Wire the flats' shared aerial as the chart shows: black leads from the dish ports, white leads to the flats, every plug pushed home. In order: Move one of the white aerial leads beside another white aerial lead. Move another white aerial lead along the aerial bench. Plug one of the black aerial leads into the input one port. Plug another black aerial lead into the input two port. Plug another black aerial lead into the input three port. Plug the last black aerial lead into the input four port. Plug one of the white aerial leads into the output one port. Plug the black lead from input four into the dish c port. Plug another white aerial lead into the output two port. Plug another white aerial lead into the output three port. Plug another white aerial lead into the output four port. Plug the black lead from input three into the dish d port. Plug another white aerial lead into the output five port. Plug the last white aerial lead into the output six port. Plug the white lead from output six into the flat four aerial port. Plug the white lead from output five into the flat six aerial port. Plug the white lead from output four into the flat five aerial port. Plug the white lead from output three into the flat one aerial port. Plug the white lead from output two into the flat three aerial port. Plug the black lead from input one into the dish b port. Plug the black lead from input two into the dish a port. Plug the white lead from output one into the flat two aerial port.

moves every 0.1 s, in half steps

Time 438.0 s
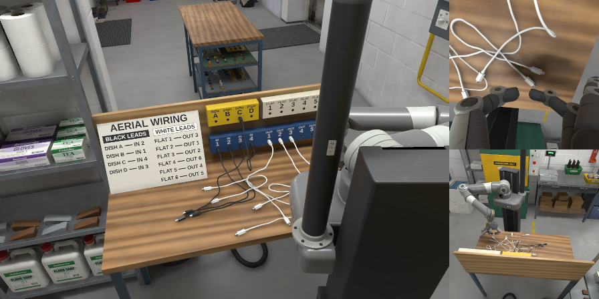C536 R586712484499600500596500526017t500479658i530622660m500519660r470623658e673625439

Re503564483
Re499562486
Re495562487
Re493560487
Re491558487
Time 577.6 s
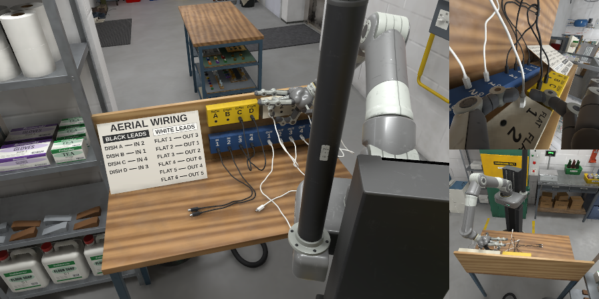C536 R543677545420559496442420483017t500479657i530624658m500519660r470624657e603573473

R533476479500498498500
R531478473501492496500
R522484459504476489500
R513488442506462480500
R508488425509450472500e463462479
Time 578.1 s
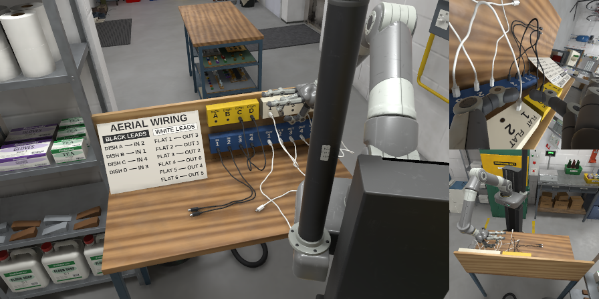C536 R551672535426566485440426470017t500479657i530624658m500519660r470624657e601565468

R505488411512440469500
R501488410517434470500
R493490414519432472500
R484492422519432474500
R479492427520432478500
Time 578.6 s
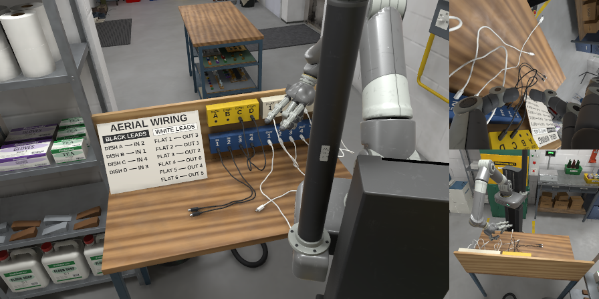C536 R550670511463586464455450426017t500479657i530624658m500519660r470624657e587551458

R471494434521430482500
R466498442522428486500e457466458
R459498447522428489500
R459498449521432494500
R462500454518442498500
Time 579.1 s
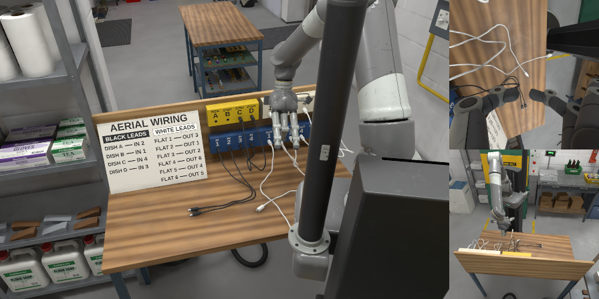C536 R542669495496596471509472405017t500479657i530624658m500519660r470624657e575541445

R468502462516450501500e473478458
R473506467515454501500e460478453
R473516465515458501500e449482451
R472526463515460503500e450488453
R477536464515460505500e453492458
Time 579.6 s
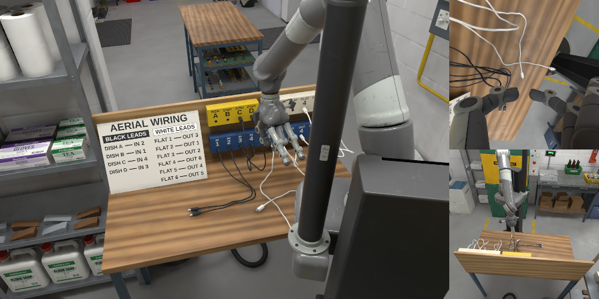C536 R533673485505599486551486415017t500479657i530624658m500519660r470624657e564536433

R482560469513470506500e451504479
R484586471511480506500e446520505
R489600476509490504500e439532520
R494602481507498503500e434542527
R497598484507500503500e434548529
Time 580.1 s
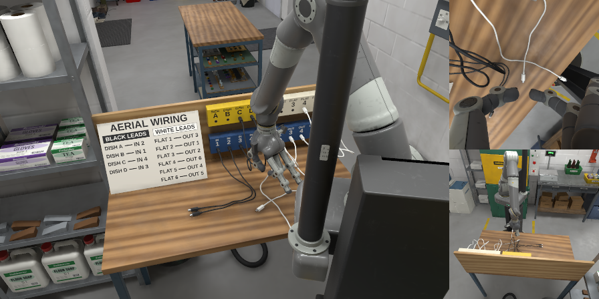C536 R529696478502600496566496425017t500479657i530624658m500519660r470624657e548543434

R497588486507500503500e442548528
R500568488505502503500e458538525
R500546492e475528519
R499522496502500502500e490514510
Re498502502
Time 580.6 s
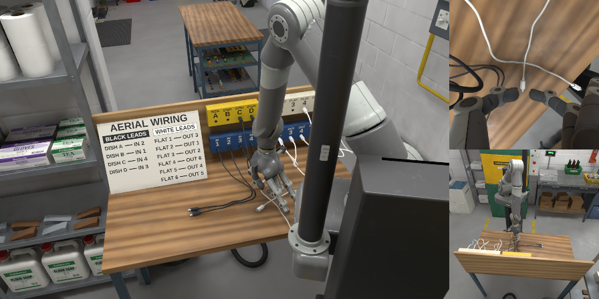C536 R529713476501600500566500425017t500479657i530624658m500519660r470624657e538552440

hold
hold
R502522500500502500500e491516514
R502544502e483534528
R500558502e485544538
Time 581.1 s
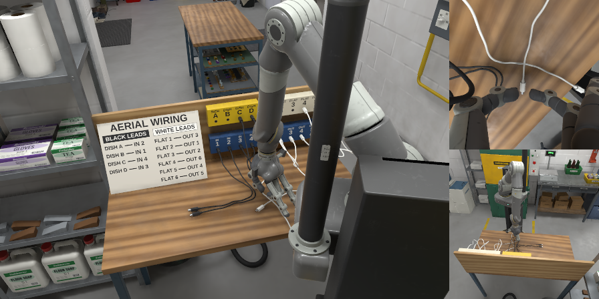C536 R529718476500600500565500424017t500479657i530624658m500519660r470624657e535556443

R502560502e492544544
R502550500500502502500e498538539
R500538500e500528531
R500530500e501524524
R500526500500500500500e502522522
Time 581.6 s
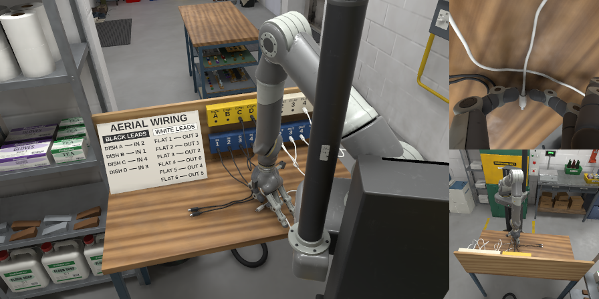C536 R529731476500600500564500423017t500479657i530624658m500519660r470624657e534566452

R500516500
hold
hold
hold
hold
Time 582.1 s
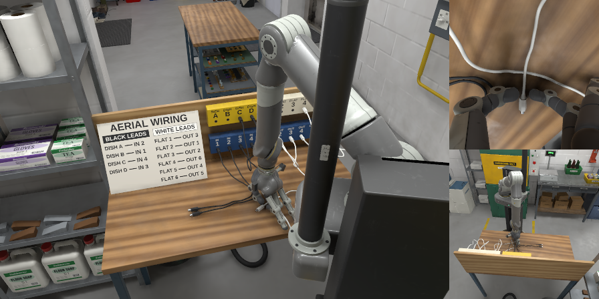C536 R529733476500600500564500424017t500479657i530624658m500519660r470624657e534567454

R500496500t500506500m500496500
R500494500
Rm500496500
Rt500504500m500496500
Rm500496500
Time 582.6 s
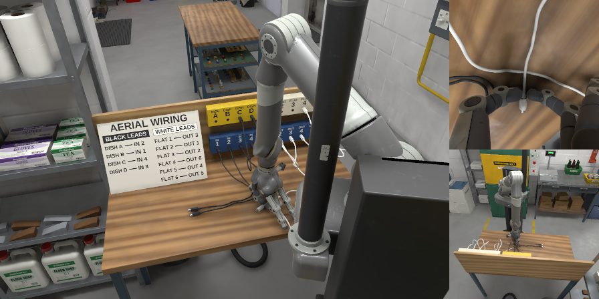C536 R529732476500600500564500424006t500485658i530624658m500514660r470624657e534567454

Rt500503500m500496500
Rt500503500m500496500
Rt500504500m500496500
Rt500504500m500499500
Rt500502498i500499500m500495497r500498502
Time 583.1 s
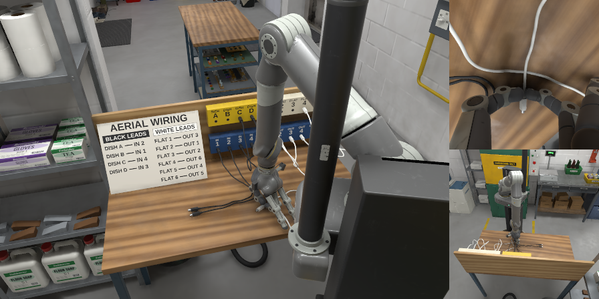C536 R529732476500600500564500424000t500488658i530624658m500511660r470624657e534567454

Rt500503498i500498502m500494497r500496504
Ri500498502r500495504
Rr500494505
R500498500i500499500r500495504
R500490500
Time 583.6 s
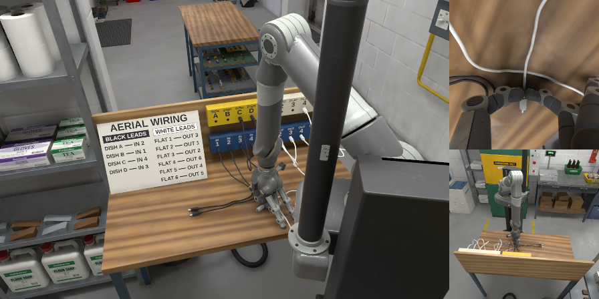C536 R529732476500600500564500424000t500488658i530619662m500511660r470618663e534567454

R500480500
R502470500i500497502r500499501
R502462500
R500462498
R500470500
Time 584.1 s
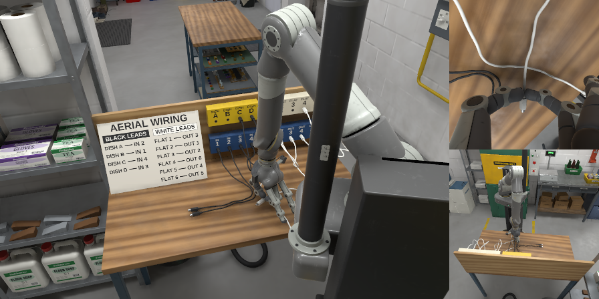C536 R529723476500600500564500423000t500488658i530616663m500511660r470616664e535560448

R500484500
hold
hold
hold
Ri500506495r500508493
Ri500508493r500510492
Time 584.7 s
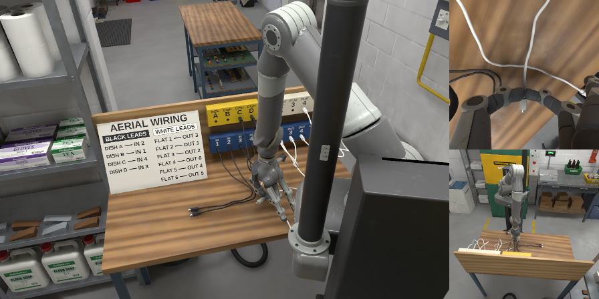C536 R529722476500600500564500424000t500488658i530618662m500511660r470620661e535559446

hold
hold
Ri500501499
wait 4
R503476504
R506448509500500502500
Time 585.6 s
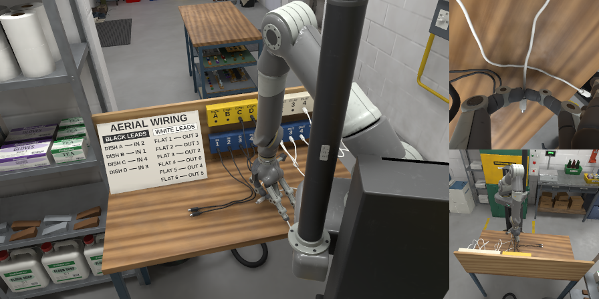C536 R529720477500600500564500423000t500488658i530624657m500511660r470626656e535557444

R508424511503500504500
R511408516503500504500
R512400520501502504500
R517400523501508504500
R531408533502522502500
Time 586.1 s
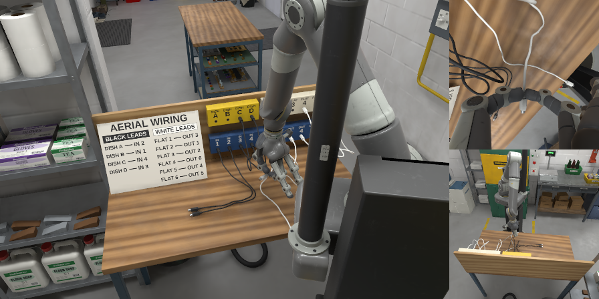C536 R532695481496600502562504422000t500488658i530624657m500510660r470626656e546541429

R545418542502538502500
R557438552503556504500
R567456560502568502500
R569468562502572500500
R567476560504574501500
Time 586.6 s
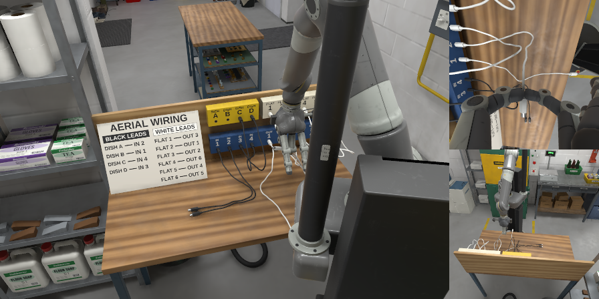C536 R547679494496600507520507402000t500488658i530624657m500510660r470626656e552536424

R567480560504574499500e495510517
R567478562502574500500e488514523
R558478568504574499500e475522527
R547480572504574497500e466530533
R534480579504574497500
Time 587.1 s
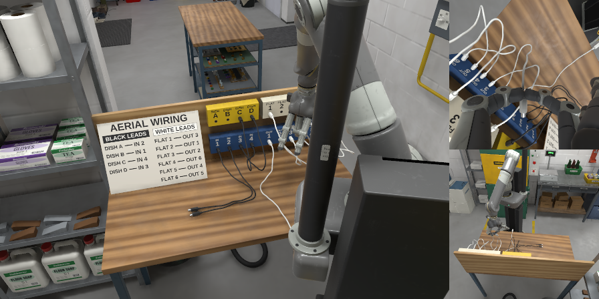C536 R566672514503599510444510418000t500488658i530624657m500510660r470626656e547541431

R521480587502574498500
R508482592502572498500
R499486590502566500500
R497498576502552500500
R498512560502538500500
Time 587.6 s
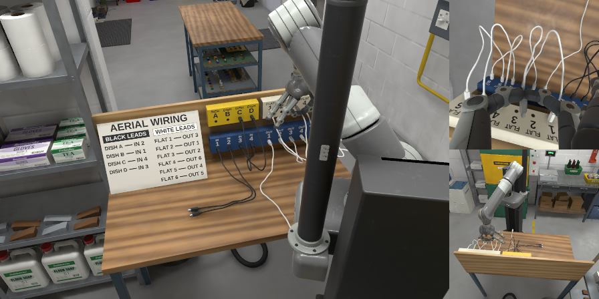C536 R568669537510599507406512468000t500488658i530624657m500509660r470626656e538557447

R498528539502522500500
R497540525502508500500
R497540517
R498534513
R499520506
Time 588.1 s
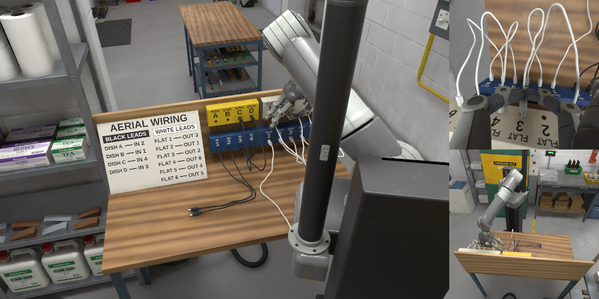C536 R568678545511599506403512478000t500488658i530624657m500509660r470626656e536567455

hold
hold
hold
R504506509487498496500
R505510517476496494500
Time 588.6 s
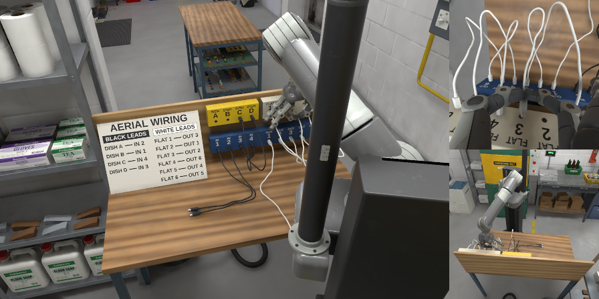C536 R568679545512599503404512477000t500488658i530624657m500509660r470626656e536569457

R504510520483498495500
R503504514
R500502508
R500504510502500500500
R498498511504498501500r500497503
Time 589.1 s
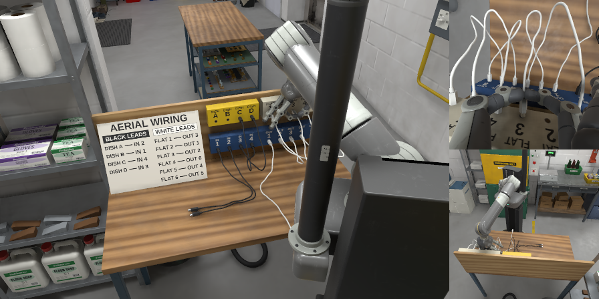C536 R568680549514599496404512474000t500488658i530624657m500509660r470629653e539575463

R497490507506496501500
R496486509509496502500
R494488511509496502500
R493490514506496501500
R491492514504496501500
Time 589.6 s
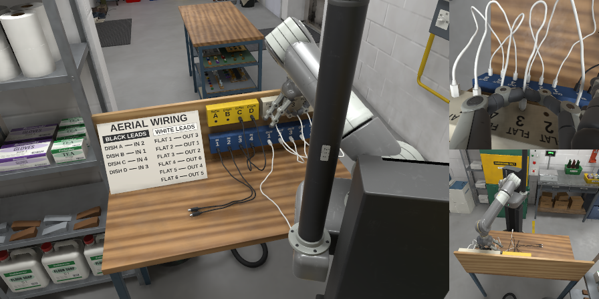C536 R568678551512599502405512470000t500487658i530624657m500510660r470626656e538572460

R491494518r500500499
R491496518
R489498518r500501499
hold
hold
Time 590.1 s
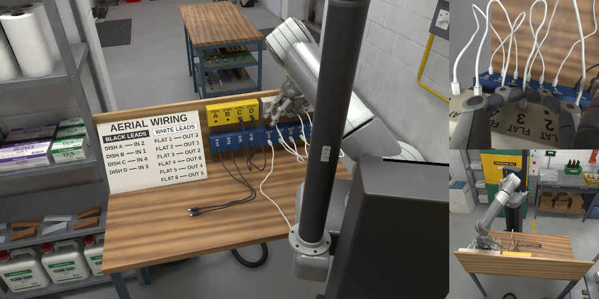C536 R568678551512599502405512470000t500487658i530624657m500510660r470627655e539572461

R489496516
R490498512
R491498508
R493498504
R493500504
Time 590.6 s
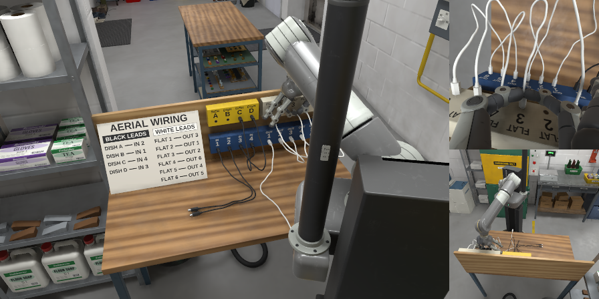C536 R567678551512599503405512470000t500487659i530624657m500510660r470626655e538571460

R495500503
hold
hold
R491498508
R490496512
R489496516
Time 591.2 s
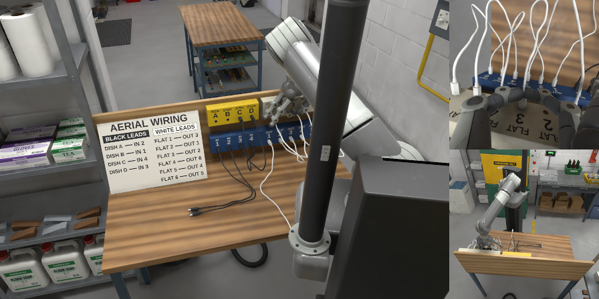C536 R567678551512599503405512470000t500487659i530624657m500510660r470626655e538572460

R488496521
hold
hold
hold
hold
R491496508
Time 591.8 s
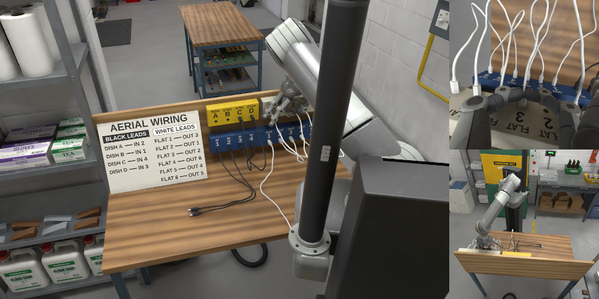C536 R567678552512599503405512470000t500487659i530624657m500510660r470626655e538572461

R493498504
R494498499
R495498497
hold
hold
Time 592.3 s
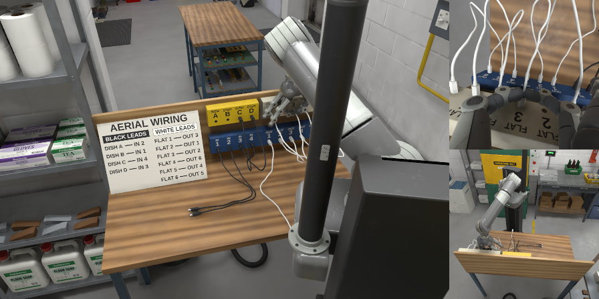C536 R566678551512599504405512470000t500487659i530624657m500510660r470626655e538571460

hold
Rt500492500m500509500r500498502
Rt500489500m500512500
Rt500489499
R502500500m500505500
Rt500499499m500499500
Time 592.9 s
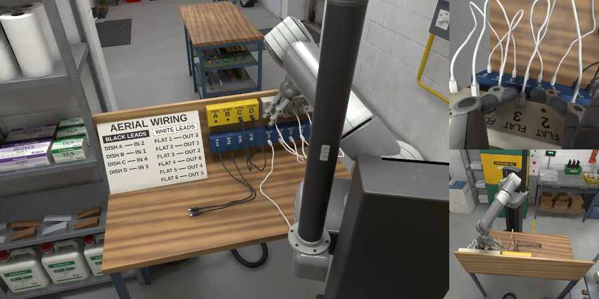C536 R566678551512599504405512470021t500476658i530624657m500521660r470625657e538571460

Rt500502500m500498500
R500490498
R497472496
R490460490500496500500
R480462480500488500500
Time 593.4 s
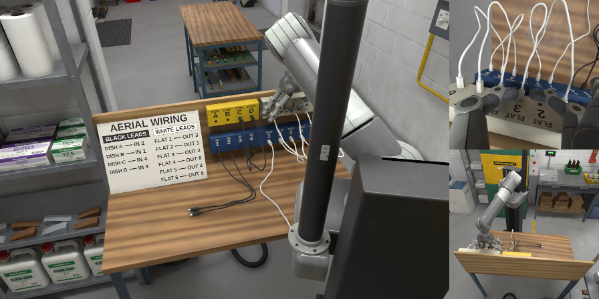C536 R565671550511599504406512467017t500478658i530624657m500519660r470624657e538568457

R460476465500476500500
R437490449498462502500e486458450
R422498438498450502500e486456442
R419500432498444500500e488458439
R417500431498442500500
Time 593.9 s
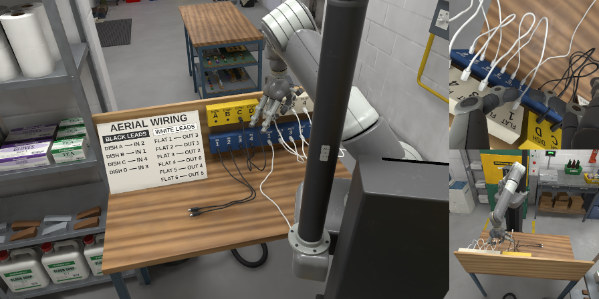C536 R545669534508599508429511430017t500478658i530624657m500519660r470624657e534557443

R415500431496440503500
R415502431496436503500
R415500433496432501500
R417500433494430501500
R417500433494428501500
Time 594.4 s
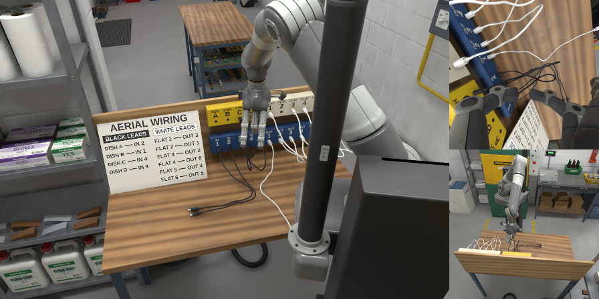C536 R523670518502600507479508403017t500479658i530624657m500519660r470624657e534548430

R417502433494426501500
R417502433494426499500
R418512435494434499500
R418526437494444499500
R423544440494458499500
